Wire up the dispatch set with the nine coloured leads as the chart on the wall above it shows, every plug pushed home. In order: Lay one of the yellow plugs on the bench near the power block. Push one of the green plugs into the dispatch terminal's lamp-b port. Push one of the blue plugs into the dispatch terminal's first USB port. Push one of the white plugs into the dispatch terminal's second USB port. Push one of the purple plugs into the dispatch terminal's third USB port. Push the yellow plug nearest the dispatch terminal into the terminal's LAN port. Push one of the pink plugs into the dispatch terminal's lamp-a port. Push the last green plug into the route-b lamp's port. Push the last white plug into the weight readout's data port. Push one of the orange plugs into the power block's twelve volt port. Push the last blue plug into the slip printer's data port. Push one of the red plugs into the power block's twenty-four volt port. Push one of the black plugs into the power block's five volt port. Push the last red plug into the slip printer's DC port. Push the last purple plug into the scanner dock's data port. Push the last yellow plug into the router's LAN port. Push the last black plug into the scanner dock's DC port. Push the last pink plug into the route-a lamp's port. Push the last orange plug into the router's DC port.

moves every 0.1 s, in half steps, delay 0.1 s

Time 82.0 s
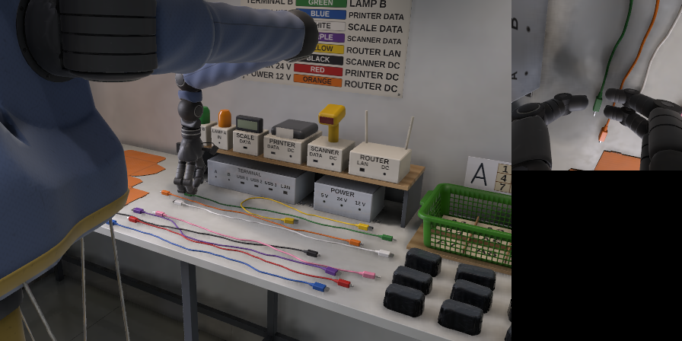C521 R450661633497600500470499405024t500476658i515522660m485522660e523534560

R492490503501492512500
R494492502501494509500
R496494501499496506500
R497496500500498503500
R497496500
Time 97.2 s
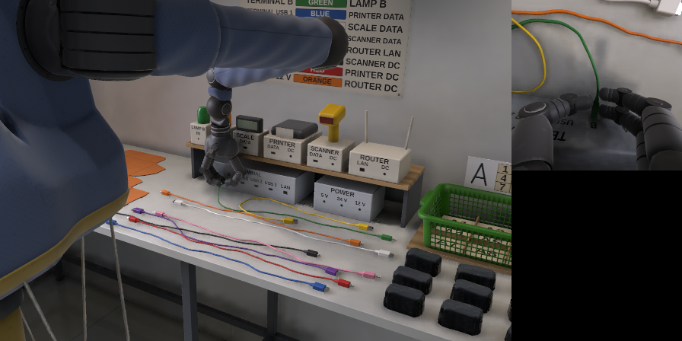C521 R475658639502599512409497541007t500482659i515511661m485513661e536537549

Ri500494499
Ri500494499
Rt500504498i500497498m500498499
Rt500508496i500495496m500495497
Rt500512494i500492494m500491496
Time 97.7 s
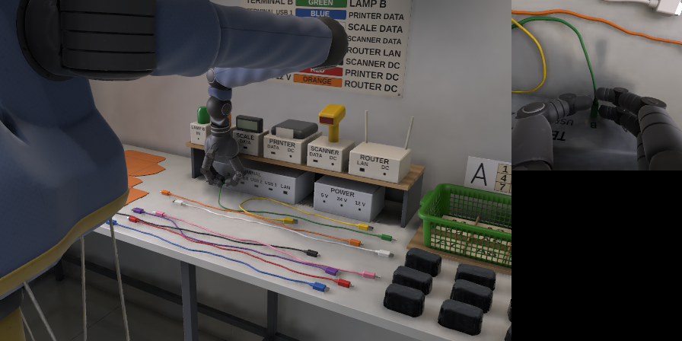C521 R475658639502599512409497541005t500483659i515507661m485513660e536537549

Rt500514492i500489493m500489495
Ri500489493
Rt500513492i500489494m500489495
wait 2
R500498503t500514492i500489494
R502498506
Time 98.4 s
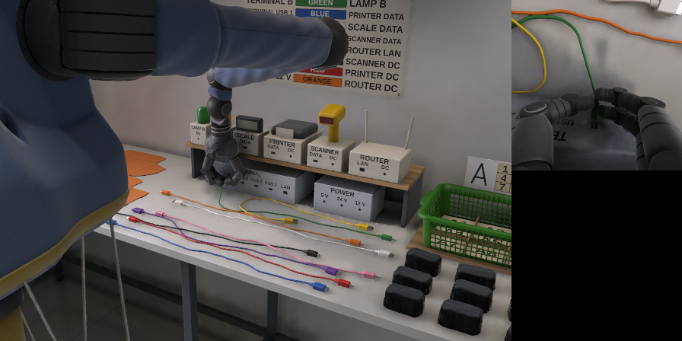C521 R475658639502599512409497541002t500485658i515506660m485512660e536537549

R503496508
hold
R503498508
hold
hold
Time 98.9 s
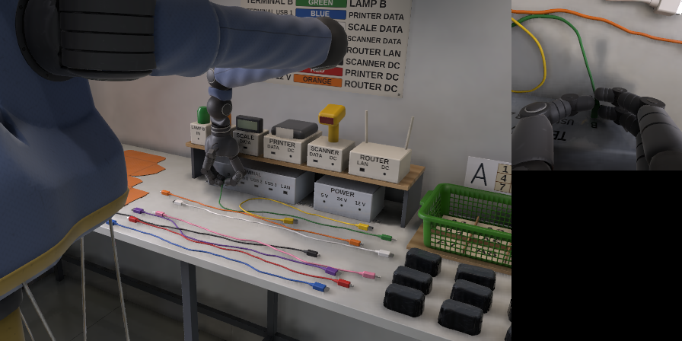C521 R475659639503599512409497541001t500485658i515506660m485513660e536538549

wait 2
R501496504
R498496501m500488495
Rt500509494i500495496m500493496
Rt500500499i500506499m500501499
Rt500494500i500514500m500507500
Rt500493500i500514500m500508500
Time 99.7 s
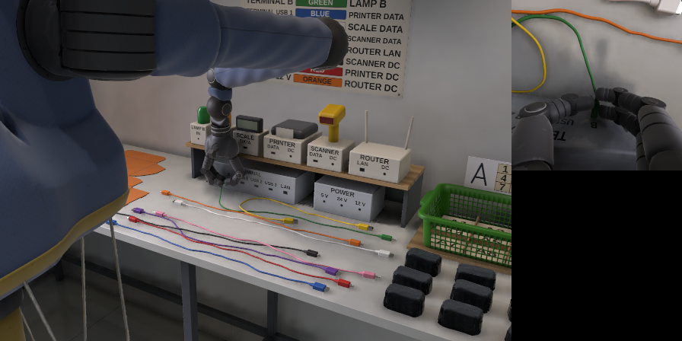C521 R475658639502599512409497541005t500484658i515510660m485514660e536537549

Rt500493500i500512500m500508500
R499498498t500497500i500505500m500503500
Ri500501500
R498494497i500498500
R493480490t500501500
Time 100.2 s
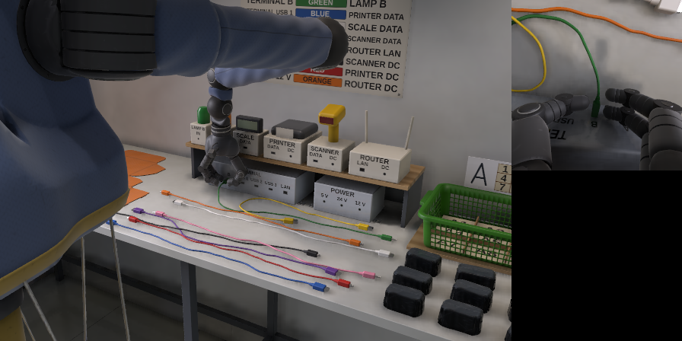C521 R475658639502599512409497541022t500477658i515522660m485521660e536537549

R486466480
R476462466e513478491
R471466455
R475476461
R482484474
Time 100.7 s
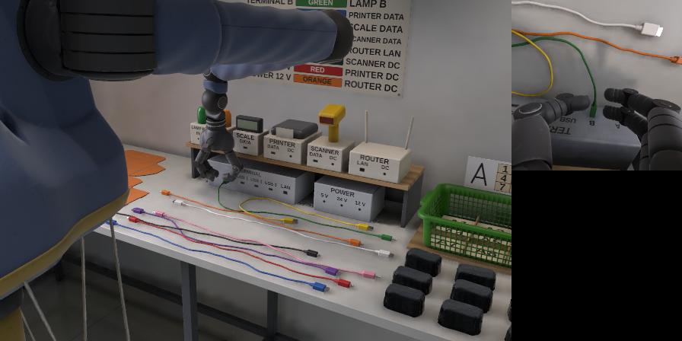C521 R471651631503599512409497541020t500478658i515520660m485521660e540533547

R490492485
R493494493
R495496496
hold
hold
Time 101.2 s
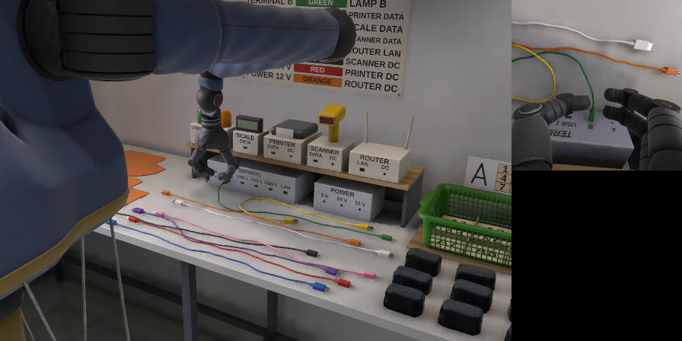C521 R469649629502599512409497541020t500478658i515520660m485521660e540532547

hold
R486496480500498500500
R471492462500496500500t500495500i500505500m500504500
R454492449500486500500
R443492447500474500500e500500500
R442496453498466501500e493494507
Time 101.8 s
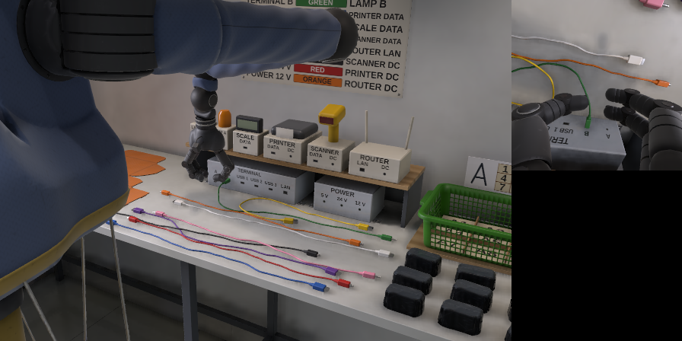C521 R462648620501599512406497534028t500474658i515524660m485524660e541532546

R444496461498462501500e491494509
R444498466498462501500e490500510
R445496468498462501500e490500510
R447500466498462501500e487508509
R447496466500462500500e488500511
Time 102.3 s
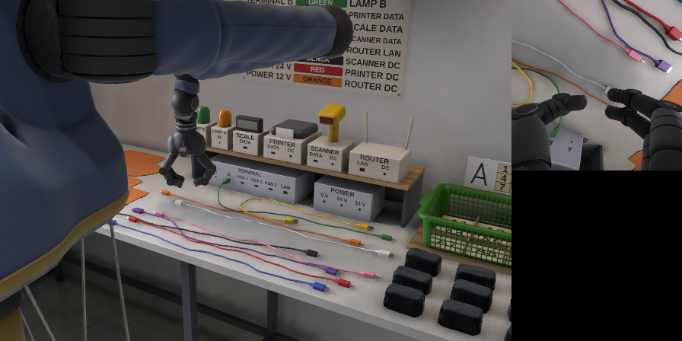C521 R447648610497599511400497500029t500473658i515525660m485525660e538531549

R446498465500462500500e483500514
R445498463497462500500
R447494469498464501500
R445500468498464501500
R447498466500462500500
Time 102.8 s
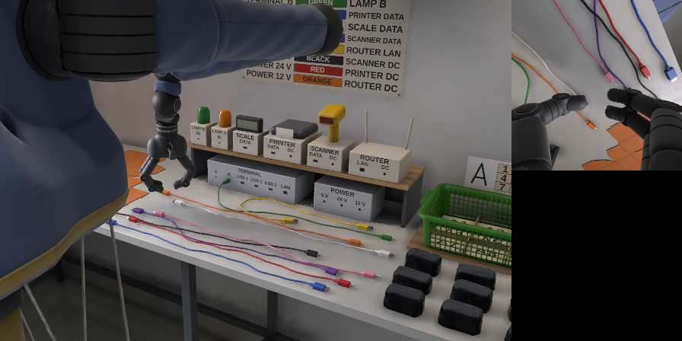C521 R433648601493599509406497465029t500473658i515525660m485525660e532531554

R447496466500462500500
R444498466500462500500
R445498468500464500500
R447498466497464500500e467496523
R446496465497462500500e467494523
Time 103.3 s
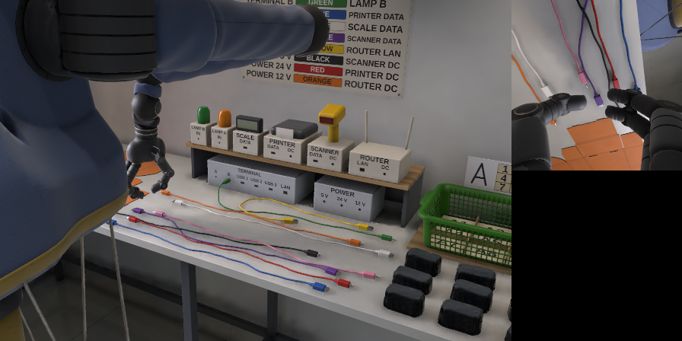C521 R419648592491599507424497435029t500473658i515525660m485525660e524530560

R445496468500462500500e464498523
R444498466500462500500e464500523
R445500468500462500500
R448504468498464501500
R456526472498470501500
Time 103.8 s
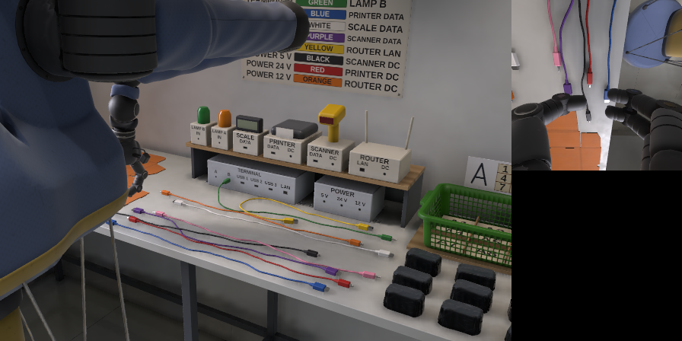C521 R405648583490599503452498412029t500473658i515525660m485525660e513530567

R466546480500478500500
R479546488500488500500
R491532494500496500500
R498518497
R499508498
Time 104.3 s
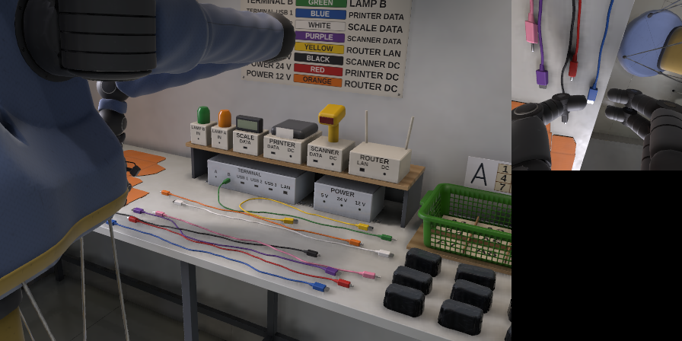C521 R399658580490599501465497406029t500473658i515525660m485525660e508538568

R497502500
hold
hold
hold
R502510503498500501500
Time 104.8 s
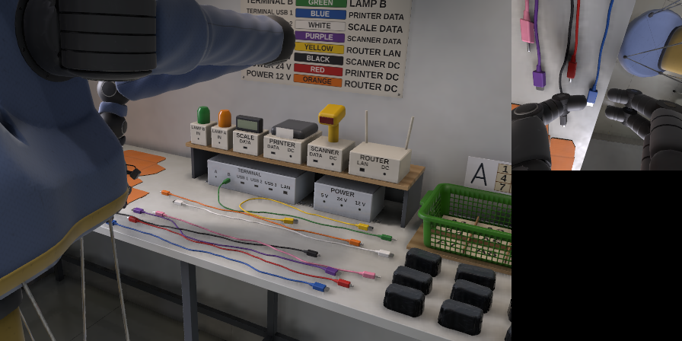C521 R399659580489599501465497406029t500473658i515525660m485525660e508538568

R506520508
R505524507497502500500
R500520503
R497516500500500500500e499510498
R497512500e503504498
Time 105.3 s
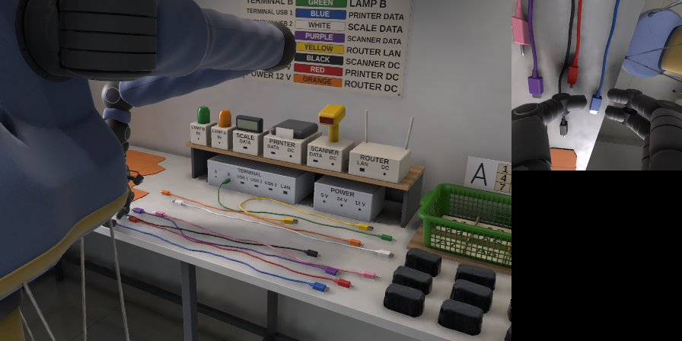C521 R400665581489599499464495407029t500473658i515525660m485525660e509542568

R499510498
hold
R497502500
Rt500500501
Rt500500501i500500501
hold
Rt500500501
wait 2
R496500498
R494500499t500504501i500496501m500496501
Ri500495500
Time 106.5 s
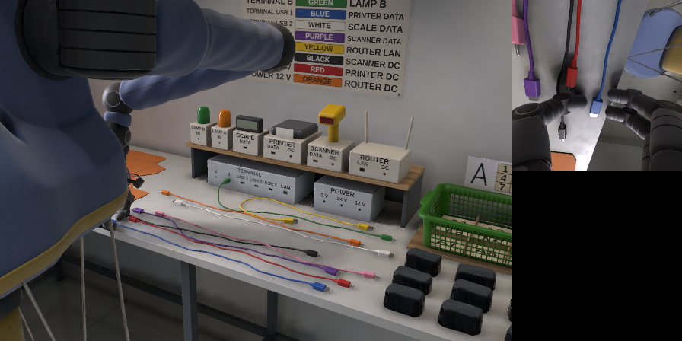C521 R400666581489599499464496407029t500474658i515525660m485525660e508542568

Rt500504500m500495500
Rt500503500i500495500m500495500
Rt500503500i500495500m500495500
Rt500503500m500495500
Rt500503500i500496501m500495500
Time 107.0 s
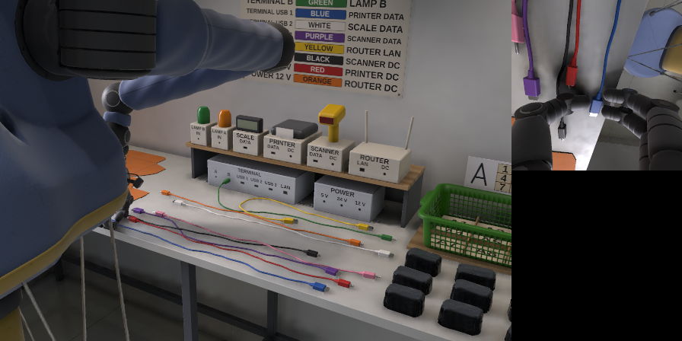C521 R400666581489599499464496407015t500480658i515517660m485517660e508542568

Rt500503500i500496501m500495500
Rt500498500i500496500m500500499
Rt500498500i500495500m500501499
Rt500503498i500498499m500497498
Rt500509496i500495497m500492497
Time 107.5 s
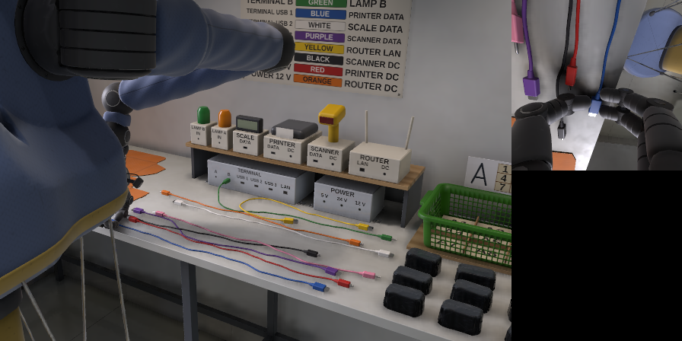C521 R400666581489599499464495407012t500479658i515513660m485516660e508542568

Rt500514494i500492496m500488495
Rt500514493i500491495m500488494
Rm500488494
Rt500514492i500491495m500487494
hold
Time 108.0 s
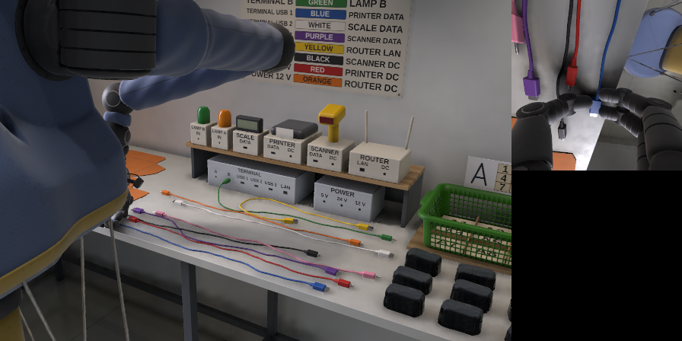C521 R400666581489599499464496407009t500482658i515512659m485514660e508542568

hold
R498488497
R500474497
R503452498
R508434497
R520420503500510500500
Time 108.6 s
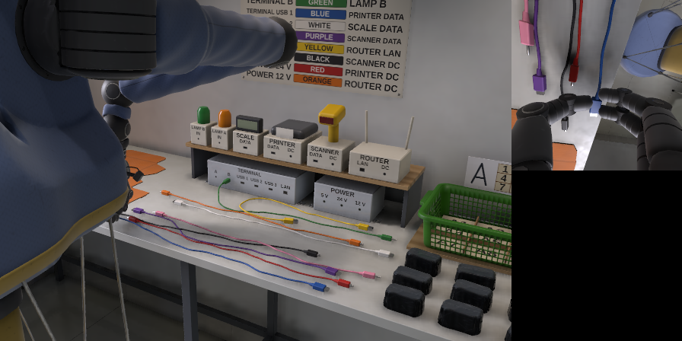C521 R401657581489599500464496407009t500482659i515512659m485514660e511536567

R532418514500520500500e537442484
R545434522500528500500
R554458528500534500500
R558470527498536501500
R558468527498538501500
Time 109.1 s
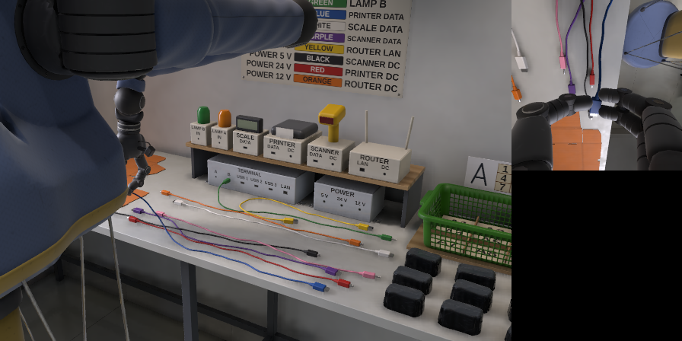C521 R414642587488599503441495419009t500482659i515512659m485514660e523526560

R558470527500538500500
R558472530499538498500
R557480529499536498500
R557486529500538500500e540490470
R558494527502538499500
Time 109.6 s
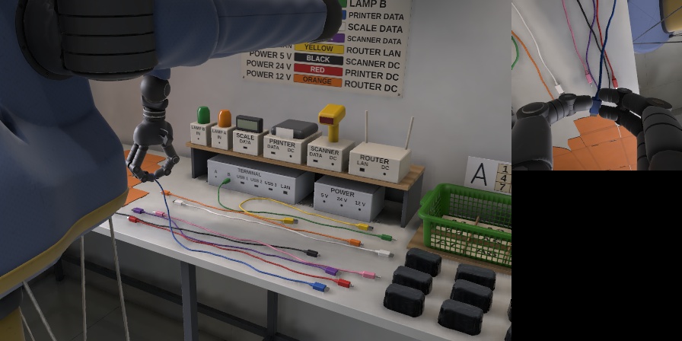C521 R430636595489599506417495445009t500482659i515512659m485514660e535522552

R557500529502536499500
R557508529502536499500
R558514527502538499500
R558518527502538499500
R557520529503536500500
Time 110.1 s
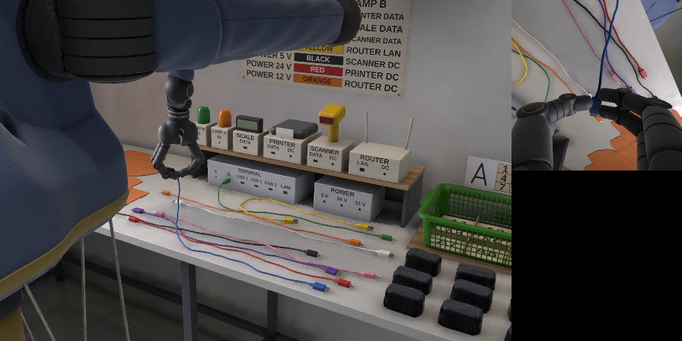C521 R447638603492599510403495478009t500482659i515512659m485514660e543525544

R557522529503536500500
R557522529502538499500e521514478
R558522527502538499500e518510480
R556520527502536499500
R558522527502538499500
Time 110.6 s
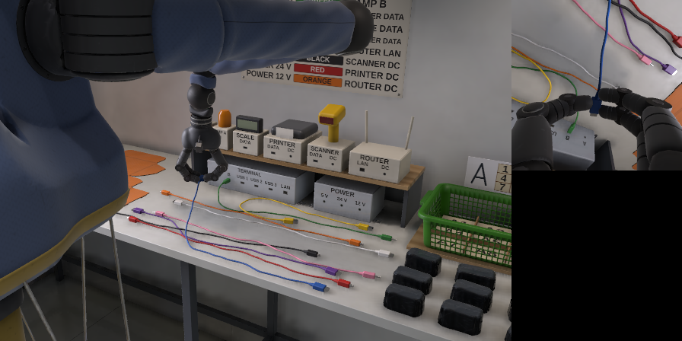C521 R463645611496599513401494512008t500482659i515512659m485514660e549528538

R558522530502538499500
R559524535502534499500
R557528543502528499500
R549532549502520499500
R536530548502510499500e490516510
